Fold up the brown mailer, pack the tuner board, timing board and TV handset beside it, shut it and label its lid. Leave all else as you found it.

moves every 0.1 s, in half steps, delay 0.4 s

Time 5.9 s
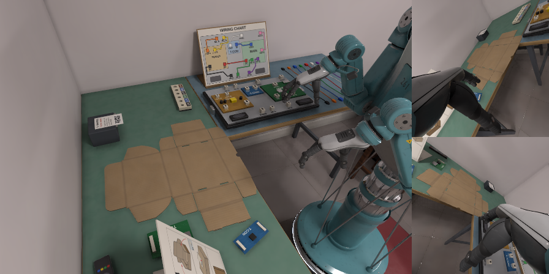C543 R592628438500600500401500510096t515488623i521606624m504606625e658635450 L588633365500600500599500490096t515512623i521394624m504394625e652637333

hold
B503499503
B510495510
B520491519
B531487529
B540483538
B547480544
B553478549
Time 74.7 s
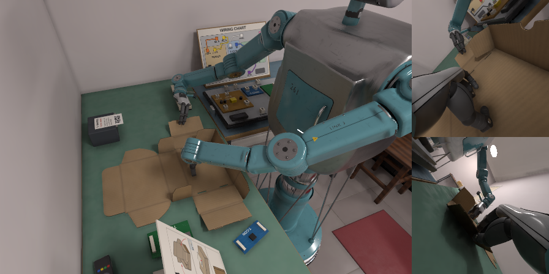C543 R478674464487576436527441424000t515541624i520556625m504554625e539626509 L489684404499600499530499405030t514485607i516422607m506456574e554611352

R518486442548502515500e493472523
R518496442547502514500e479480507
R517506446545502514500e473494490
R515514452543504514500 Li500498501
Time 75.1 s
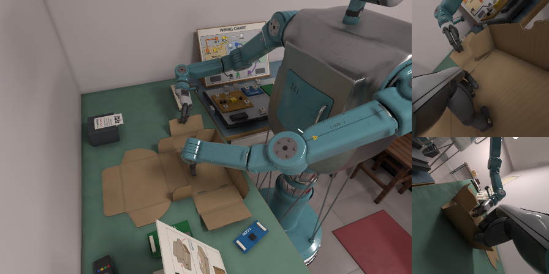C543 R480669457478590462529469409000t514541624i520554624m505554625e545621519 L489684404499600499530499405030t514485607i516422607m506456574e554611353

R512516459539504511500 Lt501502503
R508514467537504511500t504514495i500493497m500491495
R505510476531502508500
R502502484518500504500
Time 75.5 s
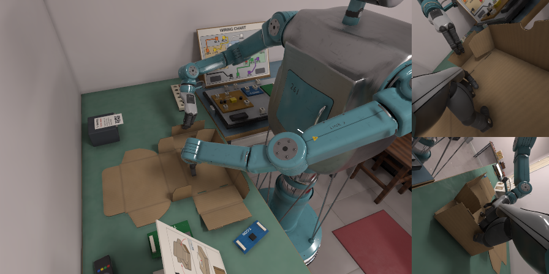C543 R483668447468594496529506405000t514541624i520554625m504556626e539619518 L489684404500600499530499405030t514485607i516422607m506456574e554611353

R499488490504500501500
R501474490494500497500
R502462484490500497500
R505456478491500495500
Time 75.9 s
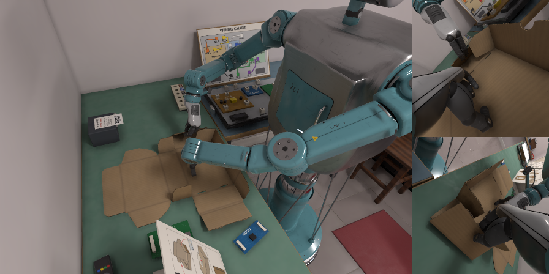C543 R485670442460590520526531409000t513541624i521554625m504556626e535622511 L489684404499600499530499405030t514484607i516422607m506456574e554611353

R506458473491498495500
R508464467492498497500
R509468461494500497500t506515495m500490494
R510476459494500497500 Li499498502
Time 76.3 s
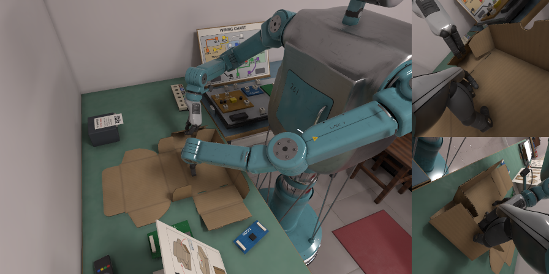C543 R486664440461590518525529408000t513541624i521554625m504556626e533621511 L489684404499600499530499405030t514484607i516422607m506456574e554611352

R509482461494498497500
R509488465494498497500
R506496469
R505500474496500497500
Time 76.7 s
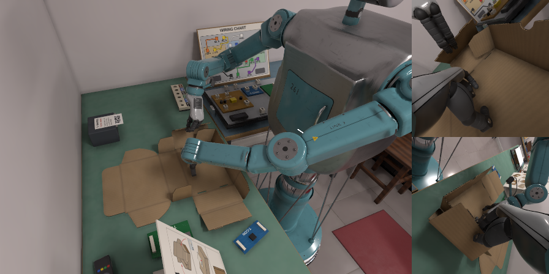C543 R488655432462591514526525407000t513541624i521554625m504557626e530621507 L489684404499600499530500405030t514484607i516421607m506456574e554611353

R502502482
hold
R497504496
Li500498501
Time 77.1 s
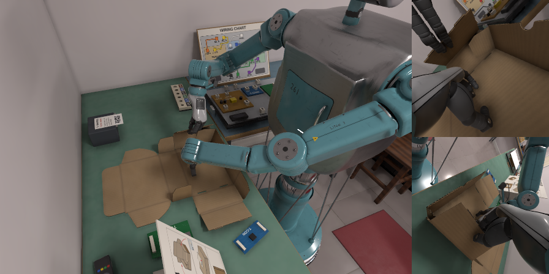C543 R491653425462592512527523406000t513541624i521554625m503557626e528623502 L489684404499600500530500405030t514484607i516422608m506456574e554611352

Rt507514495m502489493
hold
hold
R493498509490500497500t503507498i500496499m500494497
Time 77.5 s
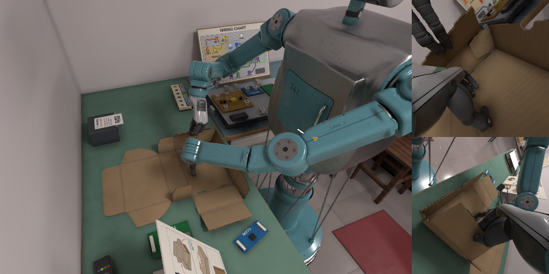C543 R491653424463592511527522406000t513541624i521554625m503557626e528624501 L489684404499600500530500405030t514484607i516422608m506456574e554611352

R491494521485498494500t499500500i500499500m499500500
R488494531485498494500t499499500i500501500m499501500e521494537
R485494534487500494500t500498500i500501500m499501500
R483492538486500496500t500498500i500502500m499502500
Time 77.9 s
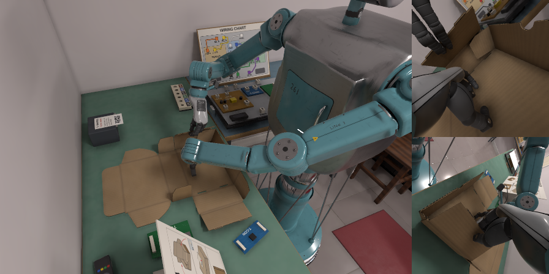C543 R491653424463592510527521406000t514541624i521554625m505557626e528623502 L489684404499600500530500405030t514484607i516422608m506456574e554611352

R483488538486498496500t500498500i500503500m499503500
R485484534488498496500t501490500i500509500m500507499
R486480528490500497500t502486500i500514500m500511499 L506522497
R488474527489500494500t502482500i500518500m501514499 L506504497
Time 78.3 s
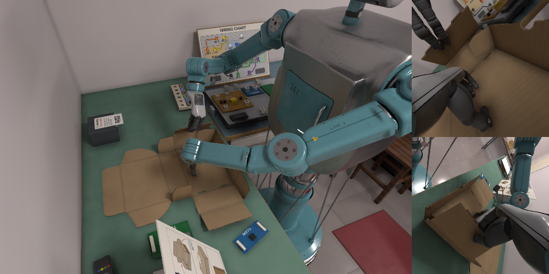C543 R489651430466594500528510405004t513539625i521556625m504559627e532621510 L489684404499600500530500405030t514484607i516421608m506456574e554612352

R491472523485502488500t501482500i500518501m501516500 L507480495
R494476513491510477500i500511500 L506454487
R500482502499516464500m500506500 L503434476t501500499i500501499e498472439
R501488496501514464500 L504426458t501499498i500502499e499464429
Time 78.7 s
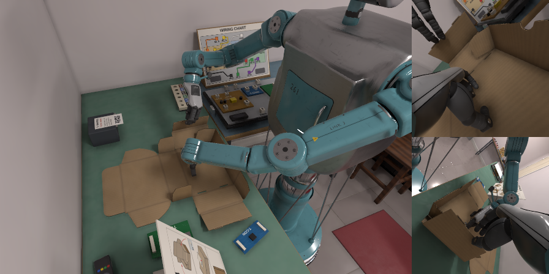C543 R487647436468595492529501404023t514528625i521566625m503567626e535617516 L489684404500600499530500405030t514484607i516421608m506456574e554612351

R501494496501510474500 L503426446t501498497
R500498498502506486500 L505436450
L503452462
L501476480
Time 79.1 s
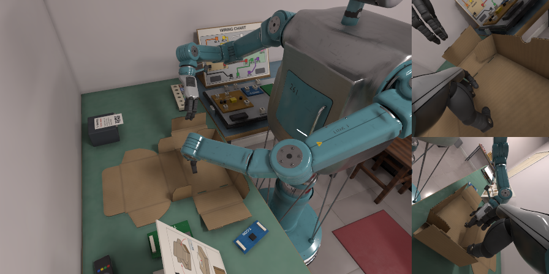C543 R487642438487598488521491403051t515514625i521580625m504580626e532616515 L490673400500600500530500405032t515486610i516420608m506456574e554607339

L501494494
L500500500
hold
hold
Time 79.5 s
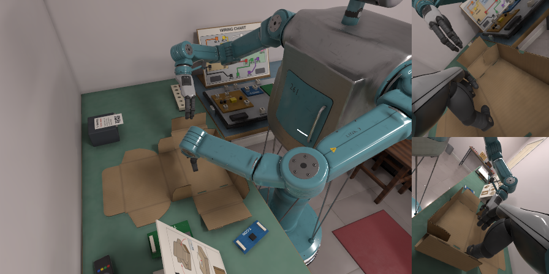C543 R487641438495599489516490402052t515513625i521580625m504580626e530616514 L491661391500600500530500405030t516484607i516422608m506456574e555602330

R500500500
hold
R502500500
R502500500
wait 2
Lt500501501i500499502
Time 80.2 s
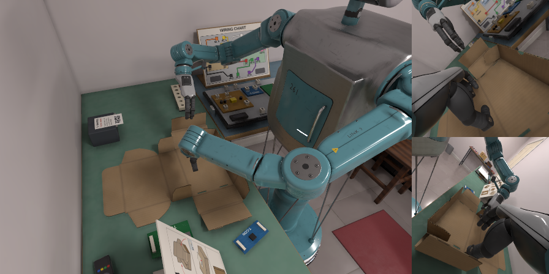C543 R487641438495599489516490402052t515513625i521580625m504580626e531616514 L491661391500600500530500405030t516484607i516422608m506456574e555602330

Lt501505508i500493510m500499511
Lt503513514i502483516m499491531
Lt499522515i504478514m498463547
Lt500522509m498441539
Lt499515503i504493502m499446521
Lt499507499i502496499m500472503
Lt499503499m500488499
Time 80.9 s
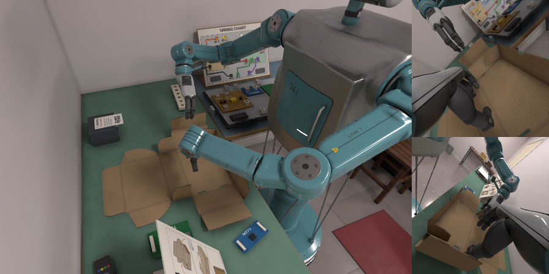C543 R487641438495599489516490402052t515513625i521580625m504580626e531616514 L491661391500600500530500405046t518492618i516409621m505454595e555602330

hold
hold
hold
hold
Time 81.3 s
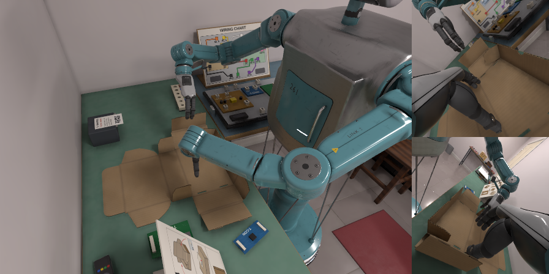C543 R487641438495599489516490402052t515513625i521580625m504580626e531616514 L491661391500600500530500404096t516511623i521396625m504398625e555602330

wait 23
R503506492500502500500 L497498492t499492502i501500500m500504501
R506514485500502498500 L494498481t499486502i501506500m500509501
R511524477502502498500 L490496472500498502500t500483501i500509500m500513500
R514528474502504498500 L488494466m500511500
R516534468502504498500 L486492458t500490500i500508499m500511500
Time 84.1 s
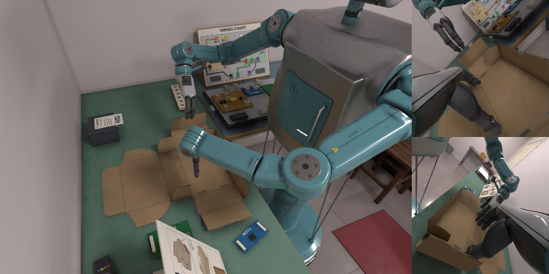C543 R487641438495599489516490402052t515513625i521580625m504580626e531616514 L491661391500600500530500404096t516512623i521398626m504394625e555602330

R517540462504504499500 L482492451500498500500t500489500i500510500m500512500
R517542460504506499500 L481492447t500485500i500510500m500512500
R517542460504506499500 L483490447500498502500i500511500m500512500
R517542460504506499500 L484492453t500490500i500511500m500512500
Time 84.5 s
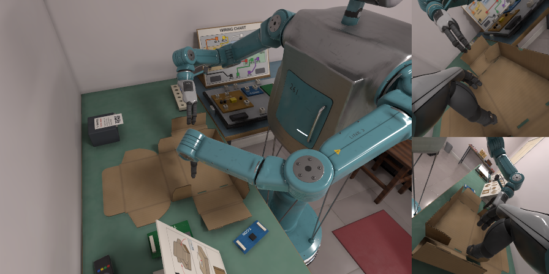C543 R490647433496599491514491401052t515513625i521580625m504580626e531619511 L489660384500600500530500405073t515495624i521408626m504407625e556602327

R517542460504506499500 L486494458498498500500t500491500i500512500m500512500
R518542458502504498500 L488496468t500491500i500513500m500513500
R518542458502504498500 L493498477t500498499i500503499m500502499
R519542460504506499500 L496506487t501487496i500510497m500505498
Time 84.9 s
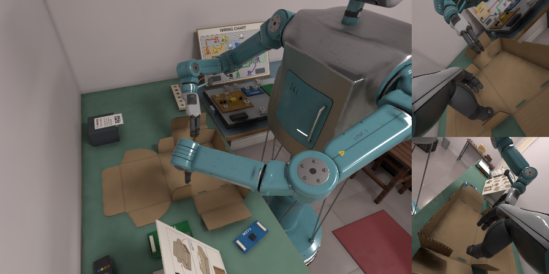C543 R493656425497600494510494401052t515513625i521580625m504580626e532624505 L485658374499600500532501405045t515481624i521420626m504421626e556600325

R519540460504506499500 L497512496t500498500i500503500m500503500
R517540462502504498500 L500516500t500492498i500507499m500505499
R515538466502504498500 L500516502t501485495i500511497m500507498
R514532472502504498500 L500516500t500503501i500499500m500499500
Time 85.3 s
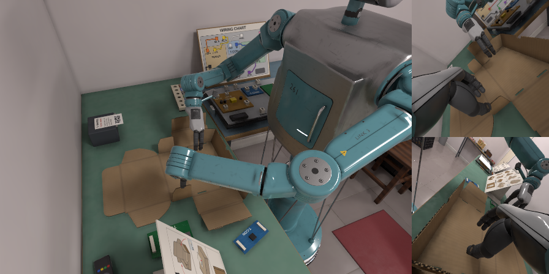C543 R497665416498600497506497400052t515513625i521580625m504580626e533629498 L483657367499600499532500405026t515473624i521432625m504432625e556599325

R511528479 L500516500t500496500i500503500m500502500
R503528490 L500516500t499511504i500493503m500497502
R500528498 L500516502
R500524500 L500516500
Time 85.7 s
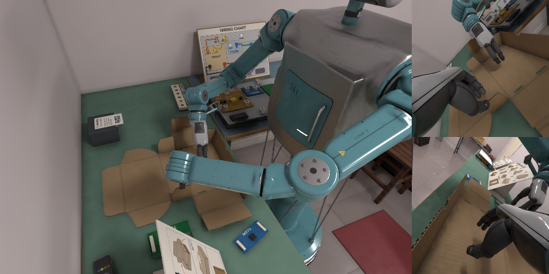C543 R501673408500600499503499400052t515513625i521580625m504580626e535633492 L483660367499600499532500405005t516461621i521442623m504438623e556601327

R502518500 L500516500
R500514500500502500500 L500516500
R500520502 L500516500
R500520502
